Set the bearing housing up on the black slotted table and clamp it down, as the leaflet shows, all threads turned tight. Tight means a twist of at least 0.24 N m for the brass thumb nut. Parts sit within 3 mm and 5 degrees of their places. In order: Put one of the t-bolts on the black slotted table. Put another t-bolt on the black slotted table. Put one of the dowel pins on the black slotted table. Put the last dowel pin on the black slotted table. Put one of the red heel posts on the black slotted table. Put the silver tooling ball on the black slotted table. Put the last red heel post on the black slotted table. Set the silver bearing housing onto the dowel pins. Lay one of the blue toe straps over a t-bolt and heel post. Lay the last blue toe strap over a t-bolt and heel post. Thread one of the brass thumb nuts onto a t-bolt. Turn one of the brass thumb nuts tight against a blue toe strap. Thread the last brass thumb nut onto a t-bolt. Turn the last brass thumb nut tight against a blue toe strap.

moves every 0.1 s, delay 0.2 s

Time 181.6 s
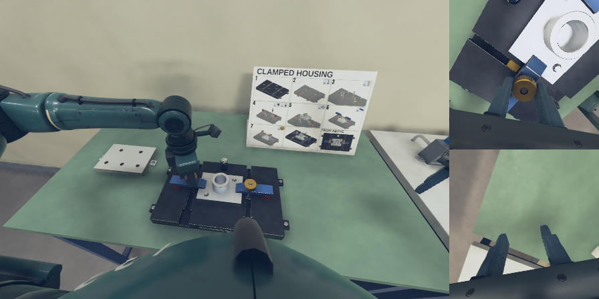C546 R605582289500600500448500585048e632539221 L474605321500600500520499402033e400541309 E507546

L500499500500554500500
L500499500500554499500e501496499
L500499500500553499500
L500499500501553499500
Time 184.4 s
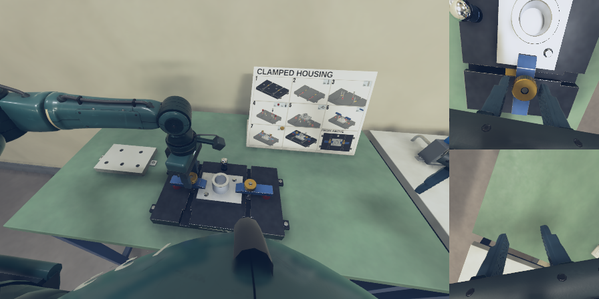C546 R605582289500600500448500585048e632539221 L474605321500600500488500401043e400541309 E507546

L500500500500444501500
L500500499500444501500e499502500
L500500500500444500500
L500500500500444500500e500498500
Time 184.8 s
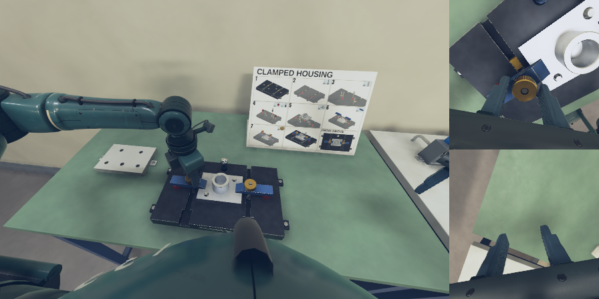C546 R605582289500600500448500585048e632539221 L474605321500600500565499424043e400542309 E507546

L500500500499443501500
L500500500500444501500
L500501500500444500500
L500500500500444500500
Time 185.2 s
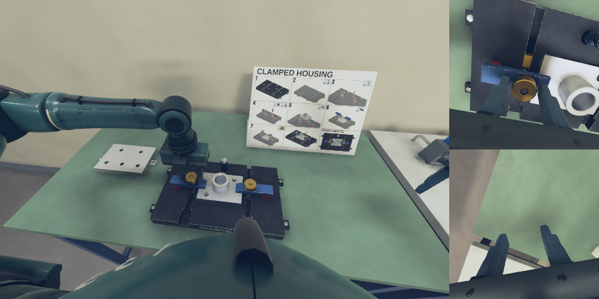C546 R605582289500600500448500585048e632539221 L474605321500600499600500497043e400542309 E507546

L500500500500449500487e500498500
L500500500500475500500
L500500500500505500500
L500500500500531500500
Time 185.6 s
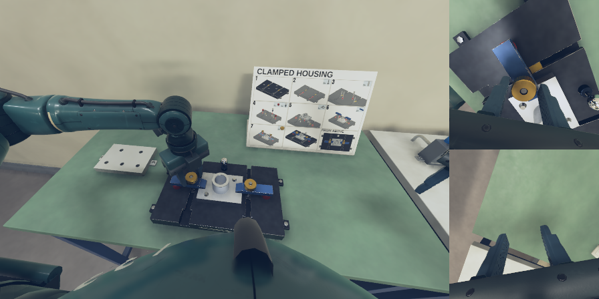C546 R605582289500600500448500585048e632539221 L474605321501600500568500573034e400542309 E507546

L500500500500548500500
L500500500500555499497
L500499500500556499497
L500499500500557499497e502495501
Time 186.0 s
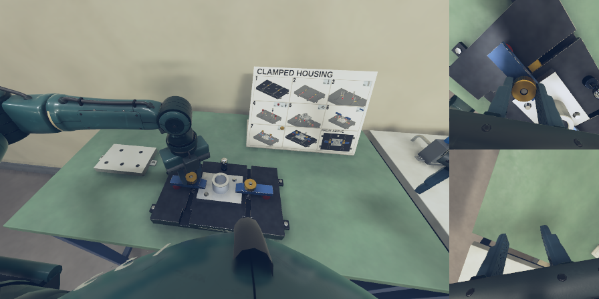C546 R605582289500600500448500585048e632539221 L474605321500600500591500541033e400542309 E507546

L501499500500557500497
L500499500501556500500
L500499500500556499497
L500499500500556499500
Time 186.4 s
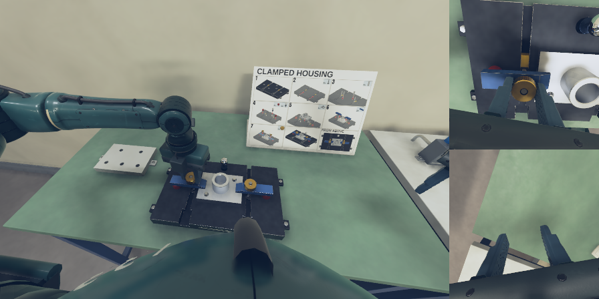C546 R605582289500600500448500585048e632539221 L474605321500600499592499460033e400541309 E507546

L500499500500556500500e500497501
L500499500500557500500
L500499500500557499500
L500499500500556499500e500498501
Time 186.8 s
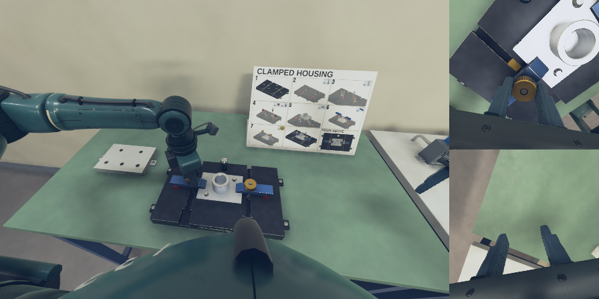C546 R605582289500600500448500585048e632539221 L474605321500600499533499406033e400541309 E507546

L500499500501556499500
L500499500501557499500
L500499500500556499500e499498500
L500499500500556500500
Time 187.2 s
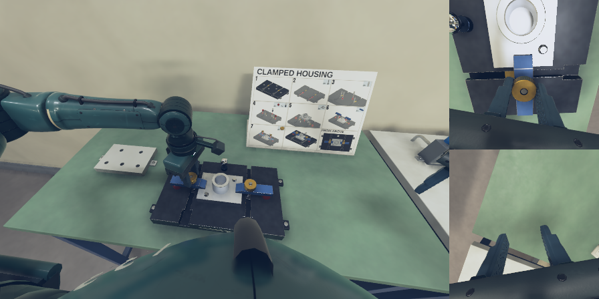C546 R605582289499600500448500585048e632539221 L474605321500600499452500412033e400541309 E507546

L500499500500556500500
Re500501500 L500499500500557499500e500497500
L500499500500557499500
L500499500501556499500
